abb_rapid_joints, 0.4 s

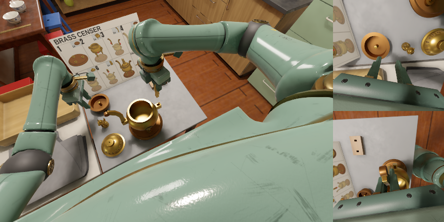R joints 68 35 -76 116 113 -127 20, 390 -139 231, 3 -8 -100, -98 -21 -1, 8. L joints 44 7 -29 70 71 -129 -36, 527 154 129, -1 -2 -100, -96 29 0, 38. Torso joints 421. Base. Camera 96 -28 656, 39 -20 -90, -45 -89 0
T_ROB_R: MoveAbsJ [67.6,34.8,-75.6,115.8,112.8,-127.3,19.6], vmax, fine, tool0;
T_ROB_R: g_MoveTo 7.9;
T_ROB_L: MoveAbsJ [43.7,7.0,-28.8,69.8,71.2,-129.2,-35.6], vmax, fine, tool0;
T_ROB_L: g_MoveTo 37.7;
Set_torso [420.5];
Set_base [0.0,0.0,0.0];

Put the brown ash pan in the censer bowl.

T_ROB_R: MoveAbsJ [68.4,33.7,-80.0,117.8,112.0,-125.0,33.7], vmax, fine, tool0;
T_ROB_R: g_MoveTo 0.0;
T_ROB_L: MoveAbsJ [48.6,7.9,-41.4,60.6,64.3,-110.1,-88.1], vmax, fine, tool0;
